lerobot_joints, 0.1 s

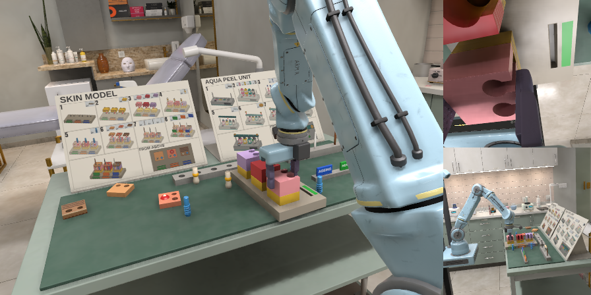R joints -11 28 -31 113 7 51 130, 499 -98 81, 0 0 -100, 8 -100 0, 53. Torso joints 488. Camera -77 265 409, 89 -30 -34, -34 -94 -7
{"j1.pos": -11.2, "j2.pos": 28.2, "j3.pos": -31.2, "j4.pos": 113.4, "j5.pos": 7.2, "j6.pos": 51.4, "j7.pos": 129.8, "grip.pos": 74, "t1.pos": 488.0}

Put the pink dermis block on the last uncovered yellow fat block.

{"j1.pos": -11.1, "j2.pos": 28.3, "j3.pos": -31.2, "j4.pos": 113.5, "j5.pos": 7.3, "j6.pos": 51.2, "j7.pos": 129.8, "grip.pos": 95, "t1.pos": 488.0}
